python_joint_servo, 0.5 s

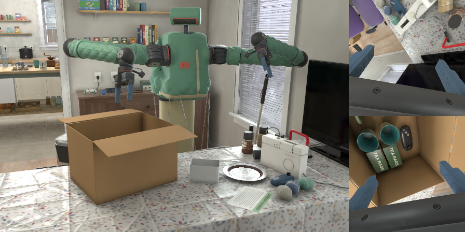R joints 121 75 -120 109 -102 76 -74, 747 -567 396, 32 -16 -93, 91 32 26, 110. L joints 84 59 -68 129 -114 92 -68, 701 243 493, 57 -1 -82, -59 69 -42, 110. Torso joints 743. Camera 2282 -824 709, -92 31 -25, 31 95 0
right.servo_j([2.103, 1.318, -2.097, 1.895, -1.772, 1.324, -1.283])
right.gripper.move(0.110)
left.servo_j([1.471, 1.025, -1.181, 2.251, -1.992, 1.599, -1.188])
left.gripper.move(0.110)
torso.move(0.743)

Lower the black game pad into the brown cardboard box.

right.servo_j([2.123, 1.361, -2.078, 1.982, -1.837, 1.345, -1.234])
left.servo_j([1.471, 1.024, -1.182, 2.250, -1.992, 1.600, -1.188])
